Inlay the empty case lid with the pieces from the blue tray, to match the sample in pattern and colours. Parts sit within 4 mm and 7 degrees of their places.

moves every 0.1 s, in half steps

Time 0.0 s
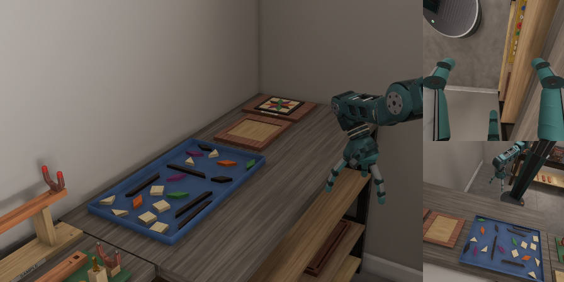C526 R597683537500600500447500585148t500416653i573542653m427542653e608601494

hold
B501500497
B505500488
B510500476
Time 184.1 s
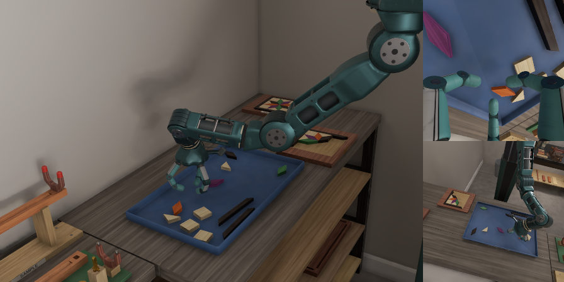C526 R476689547495599489466487407049t500467637i528516636m472516637e537631524

R485514386511504495500
R492512398511502495500
R502512416509502495500
R504510434507502496500
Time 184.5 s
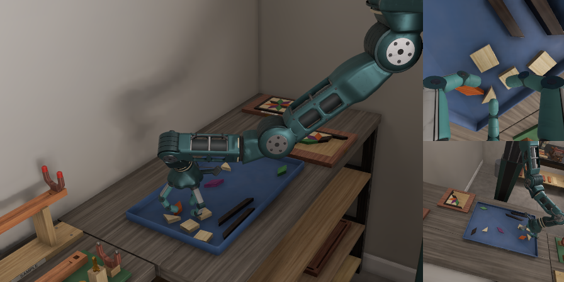C526 R474692527498600496464496407049t500467637i528516636m472516637e534629511

R506508455505500496500
R504506470504500499500
R502504485502500499500
hold
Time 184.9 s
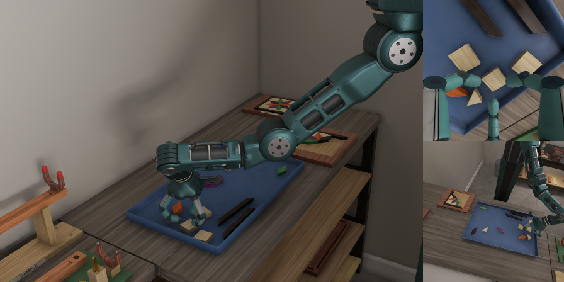C526 R475693518500600500463500407049t500467637i528516636m472516637e534628506

hold
hold
hold
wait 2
R500512500
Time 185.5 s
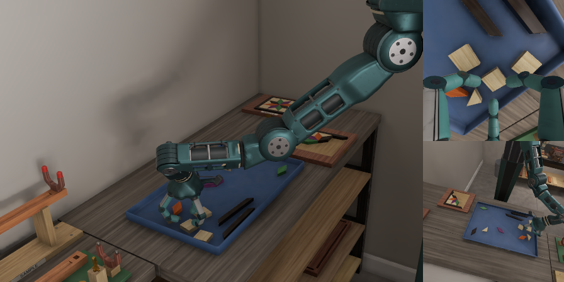C526 R475693518500600500463500407049t500467637i528516636m472516637e534628506

R500522500
R500524500
R500516500
R500510500
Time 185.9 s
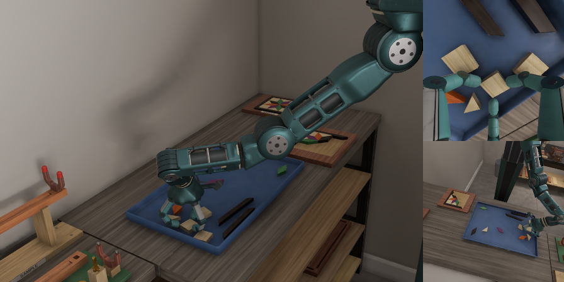C526 R475698518500600500463500407049t500467637i528516636m472516637e533626506

hold
R500502500
hold
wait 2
Rt500505499i496498500m504498500
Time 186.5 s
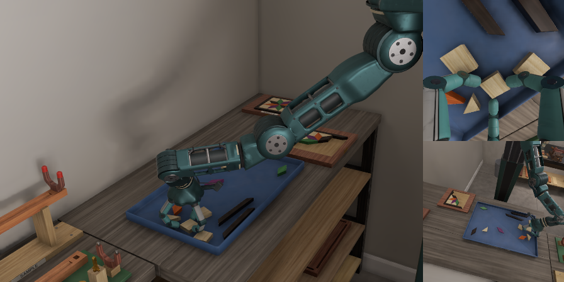C526 R475698518500600500463500407049t500467637i528516636m472516637e532626506

hold
Rt500504500i496498500m504497500
Rt500498500i499500499m501499499
Rt500500499i498499498m503498498
hold
Rt500503499i496498499m504498499
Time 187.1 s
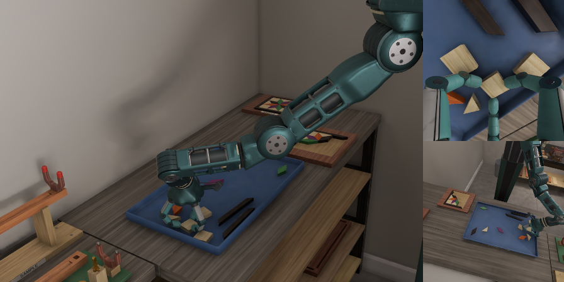C526 R475698518500600500463500407043t500469637i525514636m475515636e532626506

hold
hold
R500488500
R500474500
R500462500
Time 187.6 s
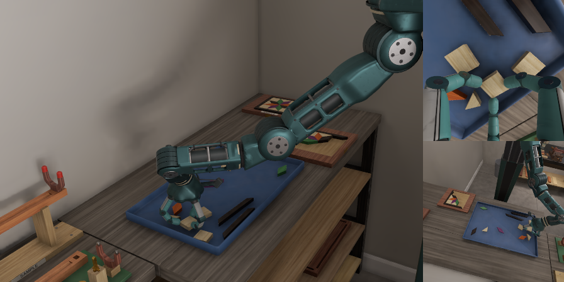C526 R475696518500600500463500407043t500469637i525514636m475515637e533627506

R501458504
R500472515498500501500
R498490532494498502500
R498498552492498502500
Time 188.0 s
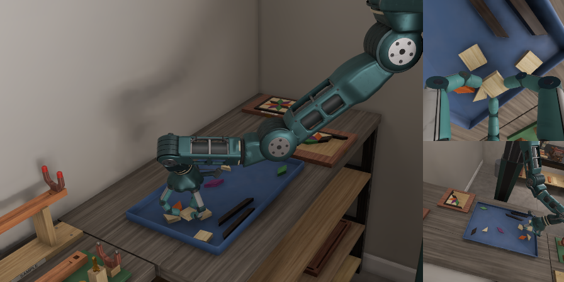C526 R475690522499600498464497407043t500469637i525514636m475515637e534629509

R500500568490498503500
R506500588490496503500
R514500602490496503500
R522500616491496505500
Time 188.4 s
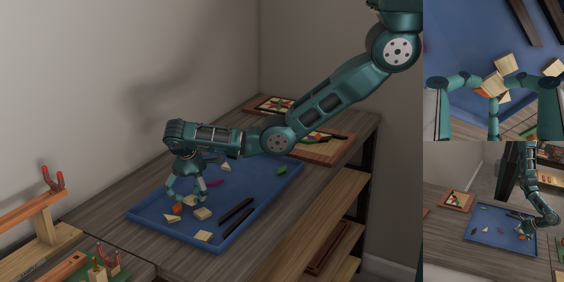C526 R476690541497599490466490406043t500469637i525514636m475515637e537631519

R530500622491494505500
R539500624493494504500
R547502622495494505500
R554500618497494505500
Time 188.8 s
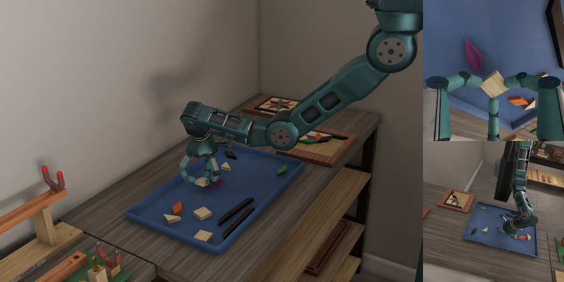C526 R485690568494599485471484406043t500469637i525514636m475515637e543634533

R561500614499494504500
R568500610501494504500
R573500604501496504500
R578500601503496503500
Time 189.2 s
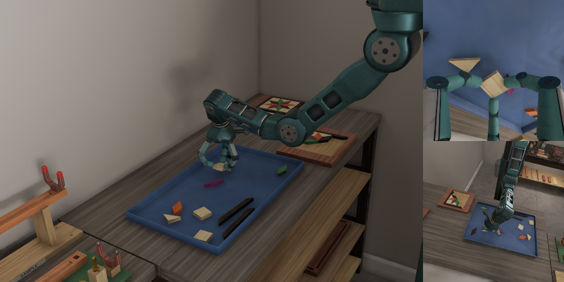C526 R498690588492598484475482405043t500469637i525514636m475515637e552637544

R583500597505494503500
R590502591504494501500
R595500588506496500500
R600500582508496500500
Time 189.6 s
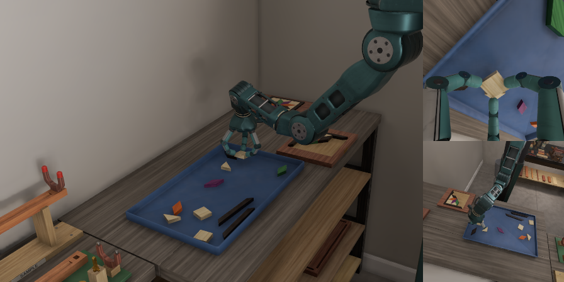C526 R517690608491599487479485403043t500469637i525514636m475515637e563640551

R603502577508496498500
R605500570508496498500
R610502565510498497500
R612502560509498495500
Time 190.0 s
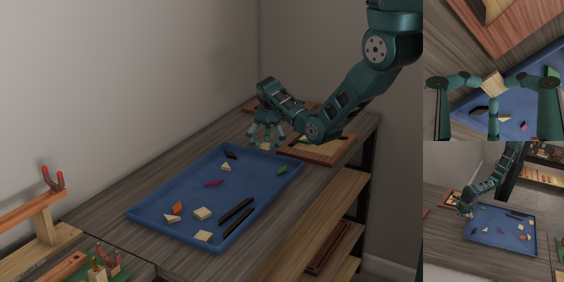C526 R542691625493600493481492402043t500469637i525514636m475515637e574643555

R612502552509498493500
R606500543509498493500
R597502533509498493500
R580502525507500494500
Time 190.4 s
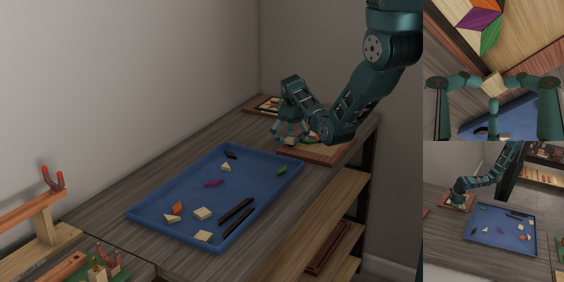C526 R564691634498600498482498402043t500469637i525514636m475515637e584645556

R563506518505500495500
R540508510
R524512504
hold
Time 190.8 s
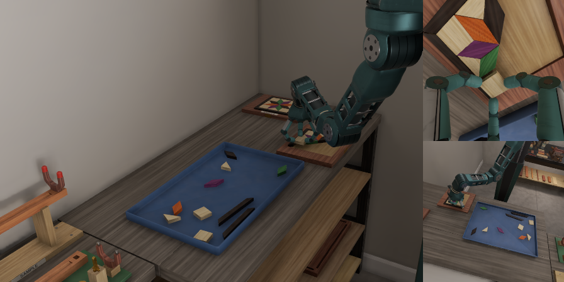C526 R572693636499600500482500402043t500469637i525514636m475515637e588646556

R502504499
hold
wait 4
R500500500
R500502500499502502500m505497498
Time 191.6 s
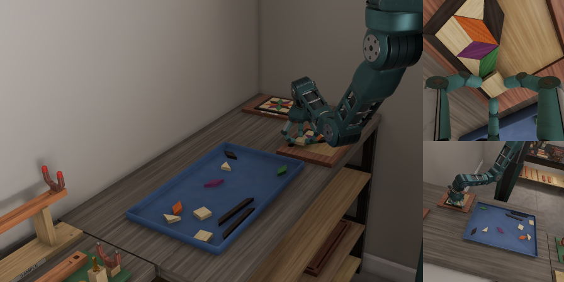C526 R572693636500600500482500402043t500469637i525514636m475515637e588646556

R500504500
R500506500
R500510500
R500510500
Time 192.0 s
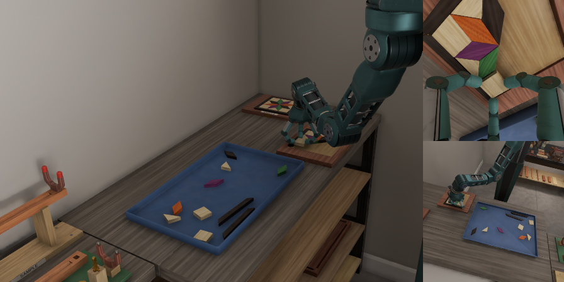C526 R572694636498600499482499402043t500469637i525514636m475515637e588646556

R499508502
R499504502
R499502502
R501502502
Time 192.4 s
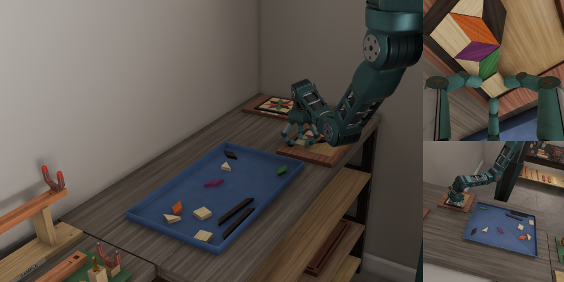C526 R572695636498600499482499402043t500469637i525514636m475515637e588646556

hold
R500502500
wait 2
Rt500502500
Rt500501500i498499500m502499499
Rt500499500i501500500m500500501
